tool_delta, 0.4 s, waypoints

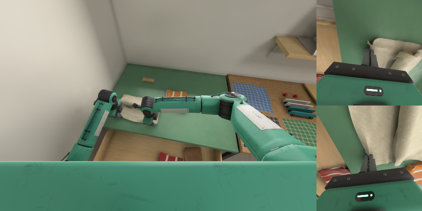R -48 707 361, 1 100 6, 25 -6 97, 3. L -264 707 411, 1 100 5, 23 -5 97, 3. Base. Head 0 55. Camera 1504, 0 82 57, 100 0 0

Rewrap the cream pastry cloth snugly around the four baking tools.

R498546427473504500502 L498548424473499502502 B500500500
